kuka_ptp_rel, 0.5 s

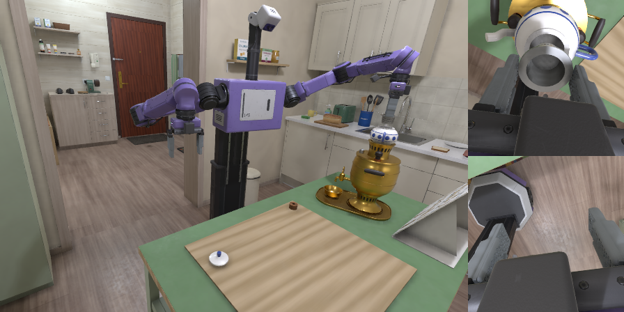R joints 141 114 56 132 -35 -148 83, 320 -430 284, 0 0 -100, 0 -100 0, 94. L joints 135 46 53 72 -20 -121 91, 558 362 444, 0 0 -100, 52 -85 0, 61. Torso joints 835. Base. Camera 1128 -699 578, -81 47 -34, 48 87 6

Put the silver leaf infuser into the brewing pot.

L: PTP_REL {A1 -0.42, A2 0.37, A3 -0.14, A4 0.85, A5 -0.99, A6 1.28, A7 -0.35}
L: GRIP(39.6)
